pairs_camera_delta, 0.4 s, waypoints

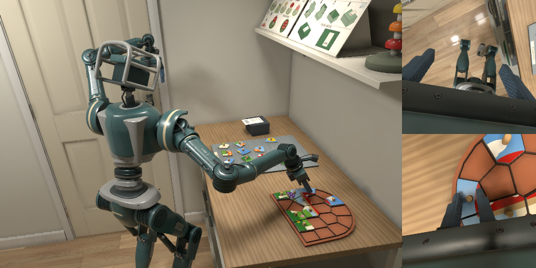R 449 226 1281, 53 75 38, 4 43 -90, 25. L -257 -298 1661, 7 89 44, 86 17 -48, 110. Base. Camera 834, -7 -89 -44

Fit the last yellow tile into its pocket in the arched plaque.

R: position x=-13 y=-53 z=+19 rotation rx=-0.1 ry=-0.4 rz=+0.2 | L: position x=+0 y=+0 z=+0 | base forward=+0 left=+0 turn_left=+0.0
